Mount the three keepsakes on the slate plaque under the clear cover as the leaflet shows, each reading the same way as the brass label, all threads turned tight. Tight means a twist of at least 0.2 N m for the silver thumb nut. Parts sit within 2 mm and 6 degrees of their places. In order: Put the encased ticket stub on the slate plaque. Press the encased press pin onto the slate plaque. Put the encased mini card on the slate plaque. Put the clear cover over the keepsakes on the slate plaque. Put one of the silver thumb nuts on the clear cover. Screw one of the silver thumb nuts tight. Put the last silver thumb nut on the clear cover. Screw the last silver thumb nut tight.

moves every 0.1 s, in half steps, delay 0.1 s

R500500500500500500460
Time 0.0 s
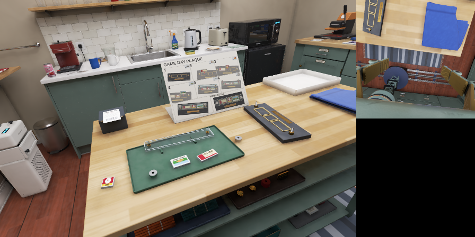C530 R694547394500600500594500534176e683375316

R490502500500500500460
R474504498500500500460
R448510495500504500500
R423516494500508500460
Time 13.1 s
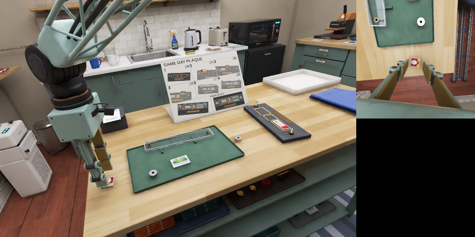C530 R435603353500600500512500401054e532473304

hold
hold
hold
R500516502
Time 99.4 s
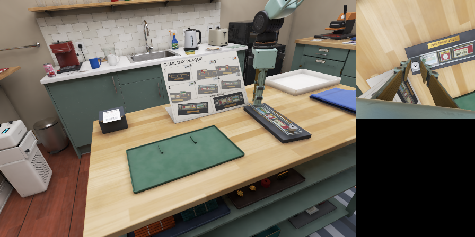C530 R591601457500600500494500400036e623443370

R500500500500420500500
R500500500500420500500
R500500500500420500500
R500500500500420500500
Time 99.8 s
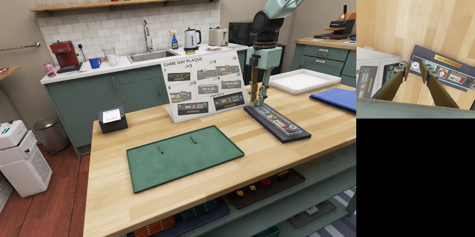C530 R591601457500600500554500416036e623443370

R500498500500420500500
R500500500500420500500
R500500500500420500500
R500500500500422500500
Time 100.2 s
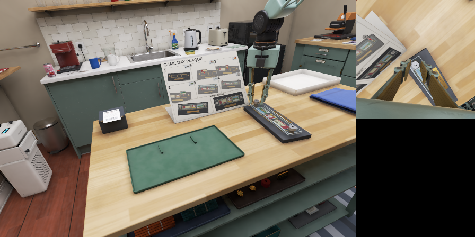C530 R591600457500600500593500464036e623443370

R500500500500422500500
R500498500500420500500
R500500500500420500500
R500500500500420500500
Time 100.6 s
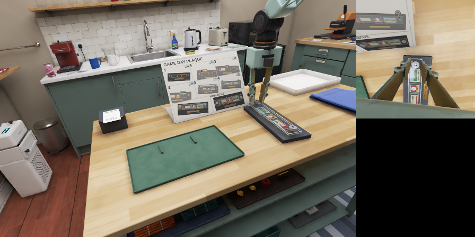C530 R591600457500600500597500524036e623443370

R500500500500420500500
R500500500500420500500
R500500500500420500500
R500500500500420500500
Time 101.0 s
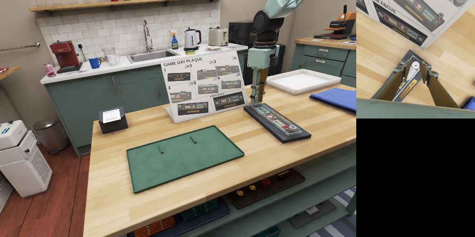C530 R591600457500600500564500577036e623443370

R500498500500420500500
R500500500500420500500
R500500500500420500500
R500500500500420500500
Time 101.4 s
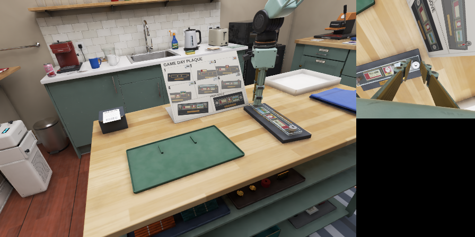C530 R591600457500600500507500600036e623443370

R500498500500422500500
R500500500500422500500
R500500500500420500500
R500500500500420500500
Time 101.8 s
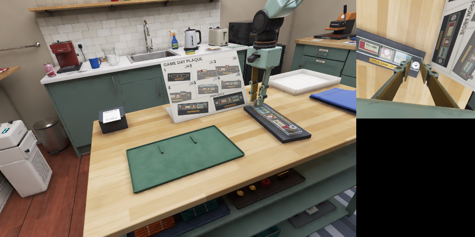C530 R591600457500600500448500585036e623443370

R500500500500420500500
R500500500500420500500
R500500500500420500500
R500498500500420500500
